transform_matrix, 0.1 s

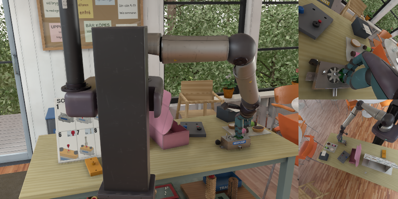R 380 -465 60, 0 0 -100, 100 -8 0, 1, tips 14 39 124, 23 55 125, 7 55 125, -10 43 56, -22 42 51. Base. Camera -823 -139 589, 96 8 -28, 8 -100 -2
matrix: 0.080 0.997 0.003 0.380 0.997 -0.080 -0.002 -0.465 -0.002 0.003 -1.000 0.060; gripper: 0.001; thumb: 0.014 0.039 0.124; index: 0.023 0.055 0.125; middle: 0.007 0.055 0.125; ring: -0.010 0.043 0.056; little: -0.022 0.042 0.051
base: 0.000 0.000 0.000

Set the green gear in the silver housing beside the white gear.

matrix: 0.080 0.997 0.002 0.380 0.997 -0.080 0.000 -0.465 0.000 0.002 -1.000 0.060; gripper: 0.000; thumb: 0.014 0.038 0.124; index: 0.023 0.056 0.125; middle: 0.007 0.056 0.125; little: -0.021 0.041 0.052
